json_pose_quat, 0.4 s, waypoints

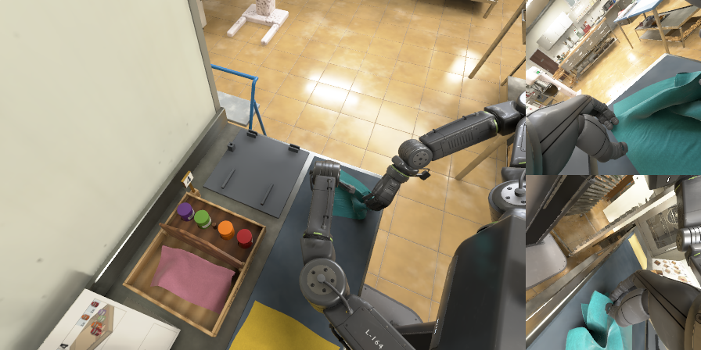R 304 -257 52, 31 2 -95, -10 100 -1, 0, tips 14 39 101, 17 50 105, 3 46 104, -11 43 102, -23 45 92. L 458 -267 51, 0 1 -100, -14 99 1, 29, tips 12 -18 104, 18 -60 105, 3 -60 105, -11 -61 102, -23 -62 92. Base. Camera 391 239 857, 29 -44 -85, -86 -51 -3
{"right": {"position": [0.304, -0.257, 0.052], "rotation": [0.158, -0.049, 0.986, 0.005], "gripper": 0.000, "thumb": [0.014, 0.039, 0.101], "index": [0.017, 0.050, 0.105], "middle": [0.003, 0.046, 0.104], "ring": [-0.011, 0.043, 0.102], "little": [-0.023, 0.045, 0.092]}, "left": {"position": [0.458, -0.267, 0.051], "rotation": [0.001, 0.068, -0.998, -0.006], "gripper": 0.029, "thumb": [0.012, -0.018, 0.104], "index": [0.018, -0.060, 0.105], "middle": [0.003, -0.060, 0.105], "ring": [-0.011, -0.061, 0.102], "little": [-0.023, -0.062, 0.092]}, "base": [0.000, 0.000, 0.000]}

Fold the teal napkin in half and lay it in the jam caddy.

{"right": {"thumb": [0.014, 0.047, 0.098], "index": [0.017, 0.040, 0.102], "middle": [0.003, 0.044, 0.103], "ring": [-0.011, 0.044, 0.102]}, "left": {"position": [0.457, -0.265, 0.060], "rotation": [0.002, -0.001, -1.000, -0.006], "gripper": 0.036, "thumb": [0.012, -0.015, 0.104], "index": [0.018, -0.063, 0.105], "middle": [0.003, -0.063, 0.105], "ring": [-0.011, -0.064, 0.102], "little": [-0.023, -0.065, 0.092]}}
